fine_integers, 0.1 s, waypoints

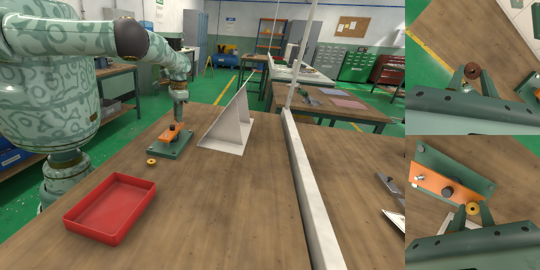R 470 54 98, -1 -1 -100, -40 92 -1, 29. L 437 337 144, 33 8 -94, 25 -97 0, 35. Base. Camera 523 -742 425, 6 89 -46, 100 -4 6
46977,5431,9788,6391,-30667,110,2850,43746,33659,14361,-30302,-3826,-5305,3532,0,0,0

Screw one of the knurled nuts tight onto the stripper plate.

46921,5424,9727,6400,-30679,89,2220,43721,33570,14373,-30335,-3679,-5285,2530,-32,5,1
